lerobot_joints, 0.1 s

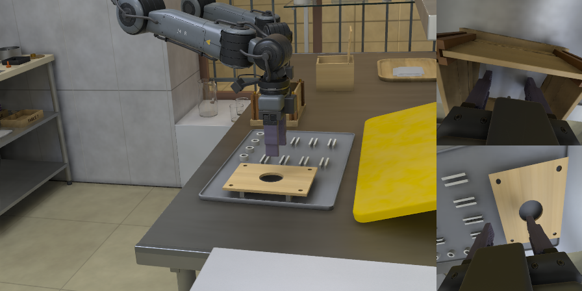R joints 30 9 11 51 -12 -82 -5, 578 -374 87, 0 0 -100, 5 -100 0, 62. L joints 12 1 -20 72 -36 -82 61, 451 92 44, 0 0 -100, 10 -100 0, 61. Torso joints 658. Base. Camera 920 -1506 523, -37 86 -34, 93 37 -7
{"right_j1.pos": 29.7, "right_j2.pos": 8.5, "right_j3.pos": 11.0, "right_j4.pos": 51.4, "right_j5.pos": -11.7, "right_j6.pos": -81.9, "right_j7.pos": -5.0, "right_grip.pos": 66, "left_j1.pos": 12.4, "left_j2.pos": 0.8, "left_j3.pos": -19.6, "left_j4.pos": 72.2, "left_j5.pos": -36.4, "left_j6.pos": -81.8, "left_j7.pos": 60.7, "left_grip.pos": 65, "t1.pos": 657.9, "forward.pos": 0.0, "left.pos": 0.0, "turn_left.pos": 0.0}

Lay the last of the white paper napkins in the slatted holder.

{"right_j1.pos": 29.8, "right_j2.pos": 8.5, "right_j3.pos": 11.0, "right_j4.pos": 51.4, "right_j5.pos": -11.7, "right_j6.pos": -81.9, "right_j7.pos": -5.0, "right_grip.pos": 66, "left_j1.pos": 10.0, "left_j2.pos": -2.8, "left_j3.pos": -13.3, "left_j4.pos": 80.4, "left_j5.pos": -40.1, "left_j6.pos": -90.8, "left_j7.pos": 59.3, "left_grip.pos": 65, "t1.pos": 658.1, "forward.pos": -0.1, "left.pos": 0.1, "turn_left.pos": 0.0}
